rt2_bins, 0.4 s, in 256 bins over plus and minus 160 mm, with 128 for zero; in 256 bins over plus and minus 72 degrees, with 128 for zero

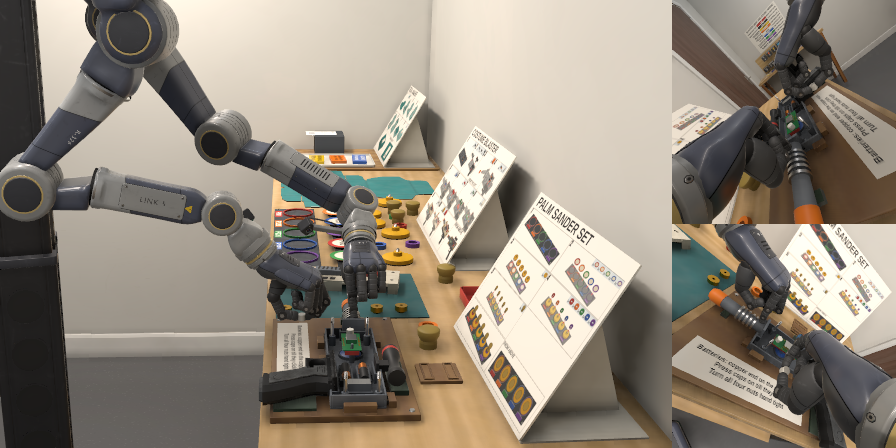R 326 -226 60, 8 -2 -100, 96 -26 8, 2, tips 18 34 106, 19 58 108, 6 44 66, -10 41 58, -21 40 53. L 438 -176 45, -9 -37 -92, 24 89 -38, 0, tips 21 -44 80, 17 -51 125, 6 -44 74, -10 -40 66, -22 -39 59. Base. Camera -35 -1524 614, 30 92 -27, 95 -30 1

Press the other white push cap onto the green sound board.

0 176 89 126 128 128 128 255 128 127 128 128 128 128 128 128 128 128 128 128 128 128 128 128 128 128 128 128 128 255 128 128 128 128 128 128 128 128 128 128 128 128 128 128 128 128 128 128
